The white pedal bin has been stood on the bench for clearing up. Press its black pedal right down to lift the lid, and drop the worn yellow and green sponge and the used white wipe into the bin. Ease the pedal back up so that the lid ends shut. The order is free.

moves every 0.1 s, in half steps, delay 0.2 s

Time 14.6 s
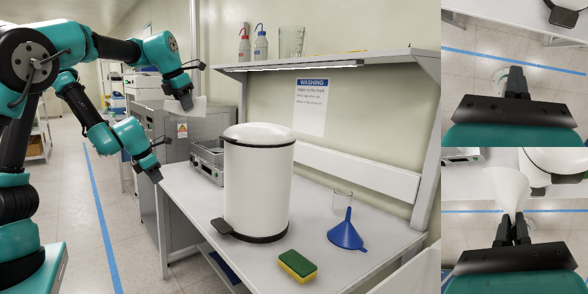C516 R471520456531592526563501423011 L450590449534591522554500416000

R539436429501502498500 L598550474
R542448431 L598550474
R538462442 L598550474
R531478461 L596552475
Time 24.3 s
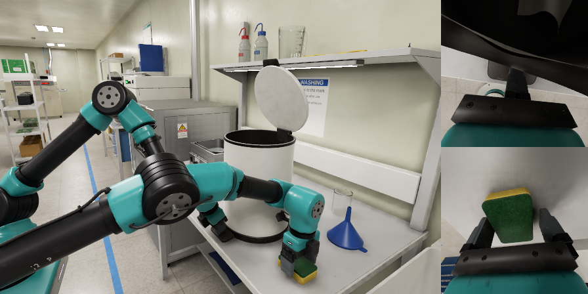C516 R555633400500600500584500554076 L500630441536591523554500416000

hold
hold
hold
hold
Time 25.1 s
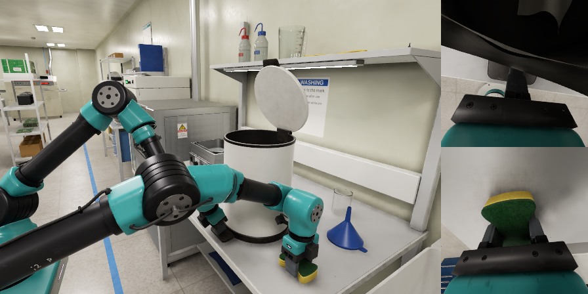C516 R555630400501600501584499554044 L500630441536591523554500416000

R490394481505500493500
R487394484507498494500
R485394488507498494500
R485394490505500493500
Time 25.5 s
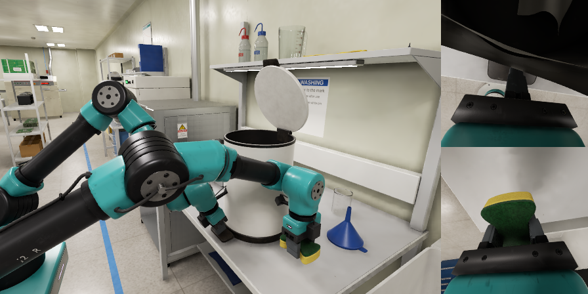C516 R553610396505600504584493554044 L500630441536591523554500416000

R482394497506500491500
R480394503507500492500
R477396510507500494500
R477398521507500494500
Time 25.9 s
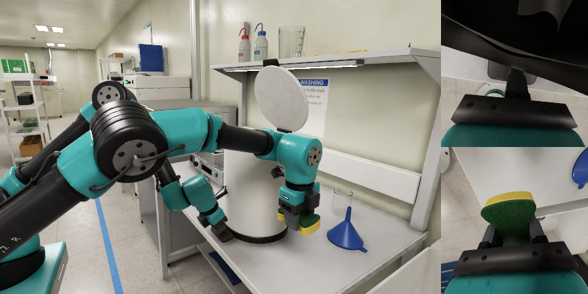C516 R549586395512599509583485554044 L500630441536591523554500416000

R474400533507500492500
R474404539506500491500
R472406549506500491500
R472414560507500492500
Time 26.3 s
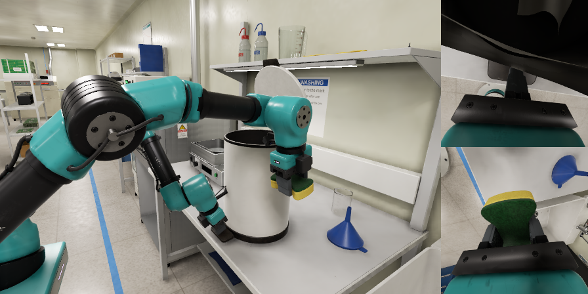C516 R543561401518597515582477553044 L500630441536591523554500416000

R473422569507500492500
R472428577507500492500
R473440586507498494500
R476454594505498493500
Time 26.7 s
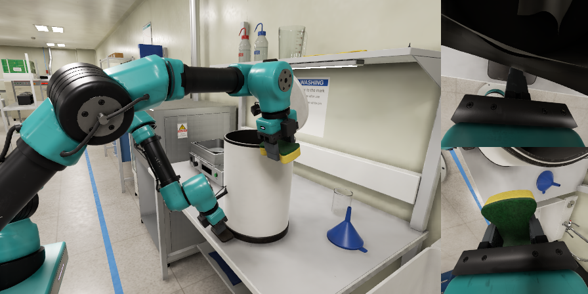C516 R537545413523595519580470551044 L500630441536591523554500416000

R479474601506500491500
R482494605507500492500
R487520603507500494500
R494542597505500493500
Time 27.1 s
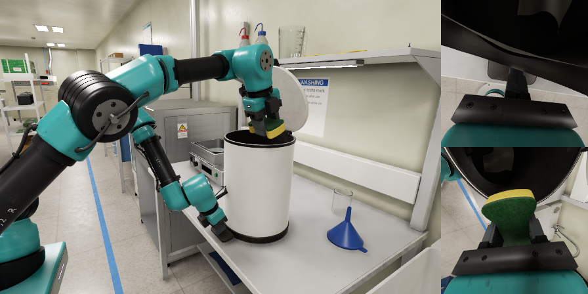C516 R532537434528593524578463551044 L500630441536591523554500416000

R501560584504500495500
R506570571503500497500
R508564550
R506546533501500498534
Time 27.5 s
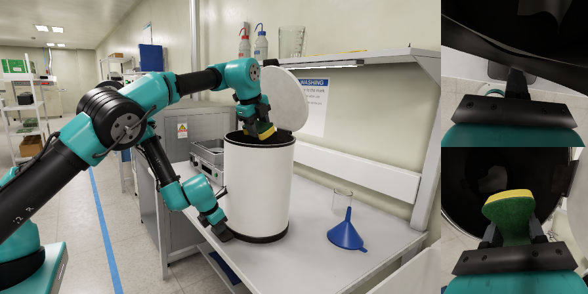C516 R531547454532591527577459549044 L500630441536591523554500416000

R505522515
hold
hold
hold
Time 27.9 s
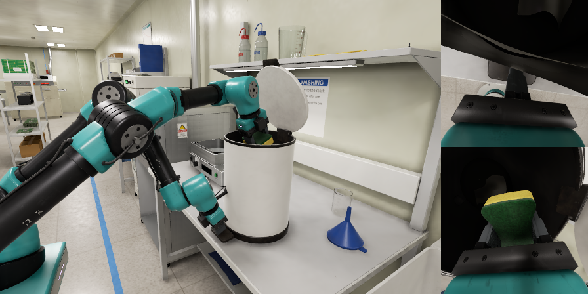C516 R532555460533591527576458549062 L500630441536591523554500416000

R500500500
hold
hold
hold
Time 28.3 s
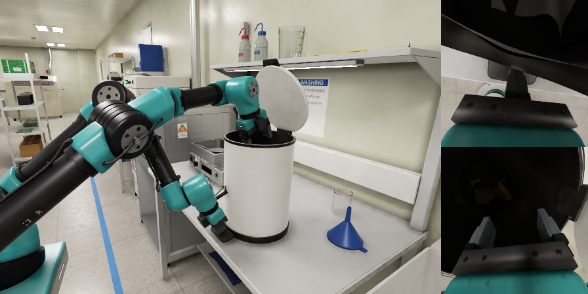C516 R532555460533591527576458549078 L500630441536591523554500416000

hold
hold
R498478493
R495454485499500502516
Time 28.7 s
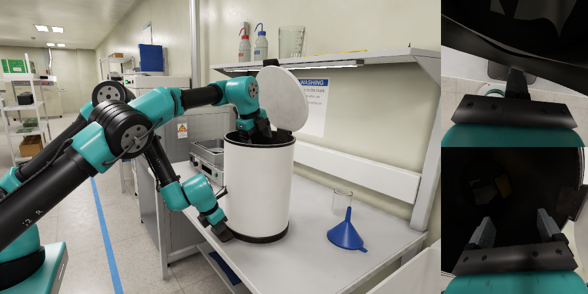C516 R532555460533591527576458549078 L500630441536591523554500416000

R491434468
R487428452
R483424433
R483434424
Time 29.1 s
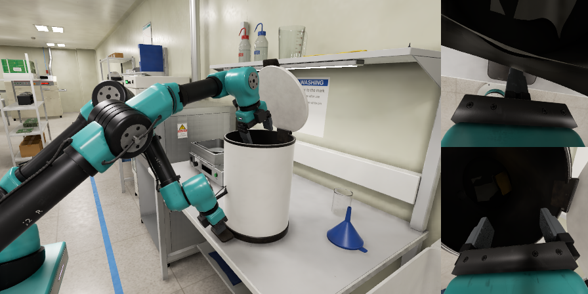C516 R530544455532591527577459549094 L500630441536591523554500416000

R482440415
R481446413
R481452406
R481458406
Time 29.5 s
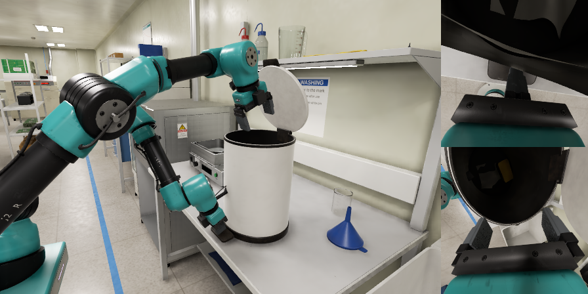C516 R526528436532591527577459549094 L500630441536591523554500416000

R481460406
R483466414500500500500
R487476430
R489482451
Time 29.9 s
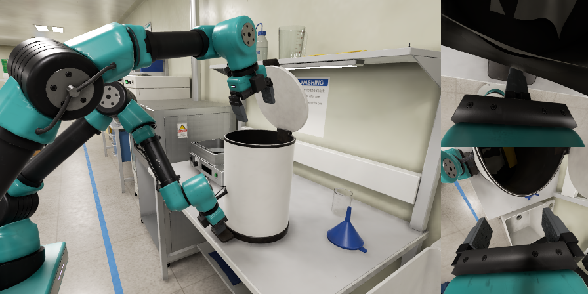C516 R522520418532591527577458549094 L500630441536591523554500416000

R494490476
R499498491
hold
hold
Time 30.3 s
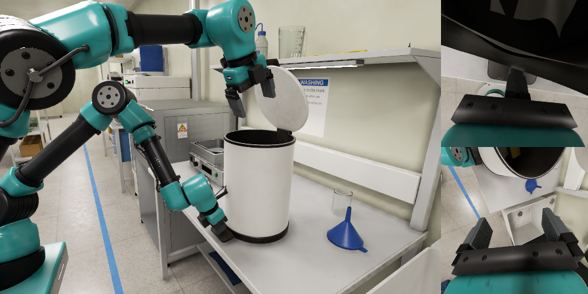C516 R520517409532591527577458549094 L500630441536591523554500416000

L500508500
L500500500
L500494500
L500486500
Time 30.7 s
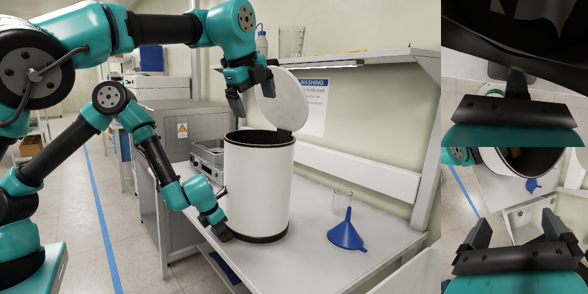C516 R520517409532591527577458549094 L500630441535591523554500416000

L500484500
L500486500
L500490500
L500490500
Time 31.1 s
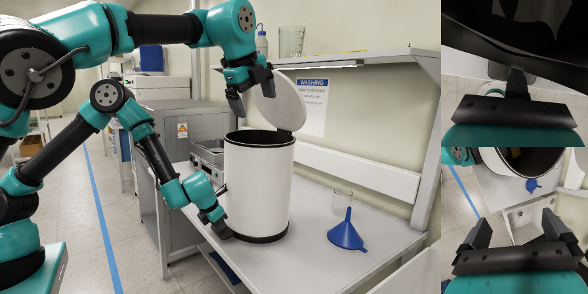C516 R520517409532591527577458549094 L500627441535591523554500416000

L500492500
L502492501
L502494501
L500494500
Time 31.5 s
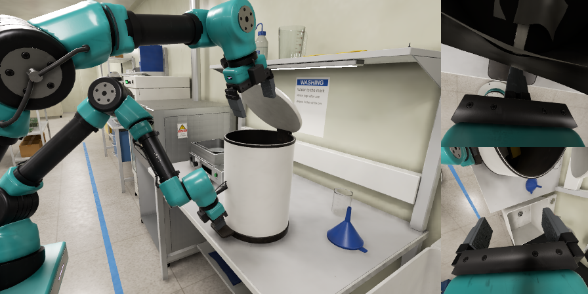C516 R520517409532591527577458549094 L500625441535591523555500416000

hold
L500498500
hold
L500502500
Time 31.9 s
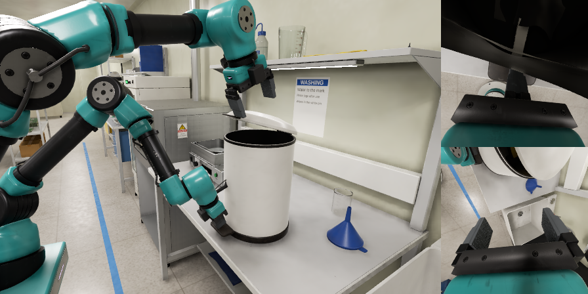C516 R520517409532591527577458549094 L500624441536591523554500416000

hold
L500504500
hold
hold
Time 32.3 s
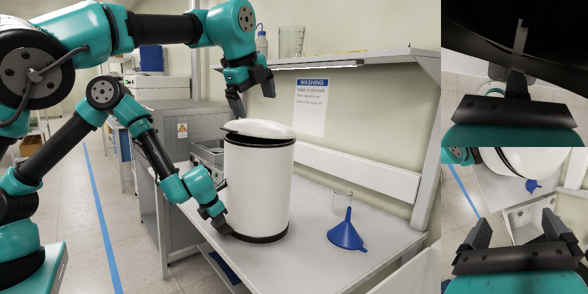C516 R520517409532591527577458549094 L500623441536591523554500416000

L500506500
hold
hold
L500506500
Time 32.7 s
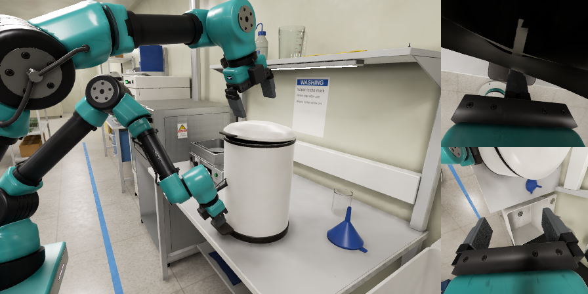C516 R520517409532591527577458549094 L500623441536591523554500416000

hold
L500506500
hold
hold
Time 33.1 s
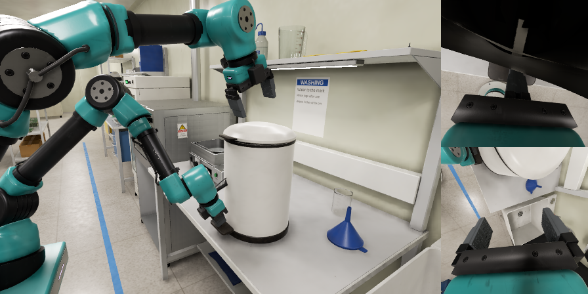C516 R520517409532591527577458549094 L500622441536591523554500416000

hold
L500498500
L496488499500500500540
L483478495500500500540
L467470491500500500540
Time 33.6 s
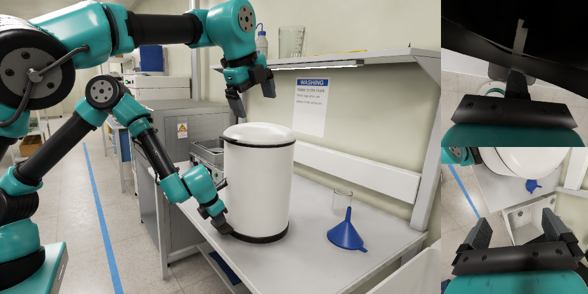C516 R520517409532591527577458549094 L500622441535591523554500416000

L448460486500500500540
L432448482500500500540
L428446482500500500540
L431450484500500500540
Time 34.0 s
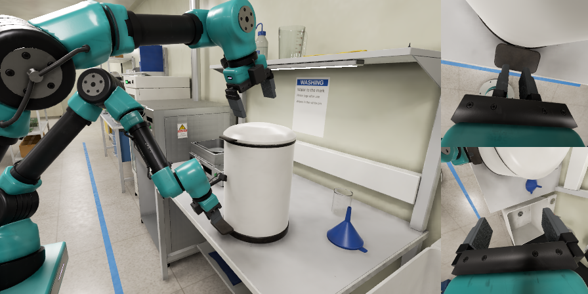C516 R520517409532591527577459549094 L491614439536591523554500416031

L443460486500500500540
L459472490500500500540
L481488495
hold
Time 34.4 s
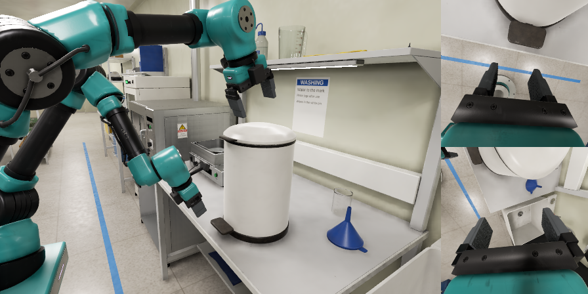C516 R520517409532591527577459549094 L477604435536590523554500416067

L500500500
hold
hold
hold
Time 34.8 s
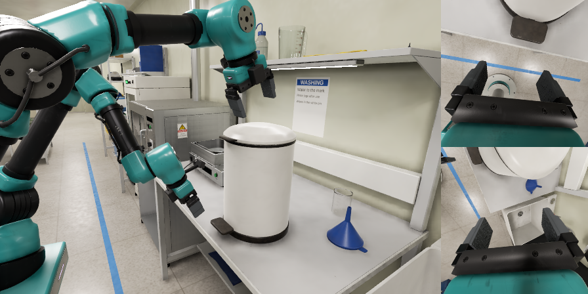C516 R520517409532591527577458549094 L476603435536590523554500416094

hold
hold
hold
hold
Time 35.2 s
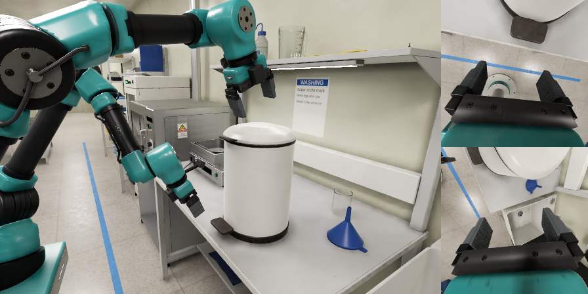C516 R520517409532591527577458549094 L476603435536590523554500416094

hold
hold
hold
hold
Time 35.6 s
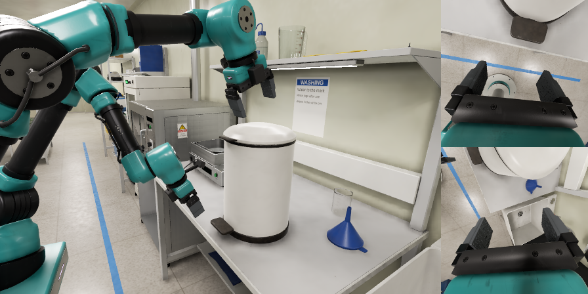C516 R520517409532591527577458549094 L476603435536590523554500416094

done
